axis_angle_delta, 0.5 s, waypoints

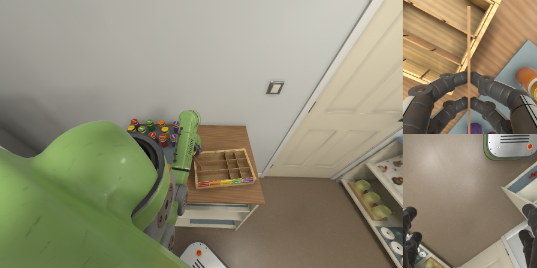R 379 -370 1065, 0 0 -100, 0 100 0, 126, tips 18 -74 147, 18 74 147, -18 74 147, -18 -74 147. L 400 401 1010, -1 1 -100, -96 29 1, 0, tips 19 5 146, 18 -8 146, -18 -7 146, -18 6 146. Base. Head 42 47. Camera 91 54 1670, 51 46 -73, 67 -74 0

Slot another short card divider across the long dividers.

right position: 0.0 0.0 0.0; rotation: 0.70 -0.71 -0.03 0.1
left position: 7.9 -12.2 -2.2; rotation: 0.11 -0.07 -0.99 27.4; thumb: 0.0 -2.1 -1.2; index: 0.0 2.9 -1.8; middle: 0.0 3.1 -1.9; ring: 0.0 -3.0 -1.8
base: 0.0 0.0 0.0
head: -0.1 0.0
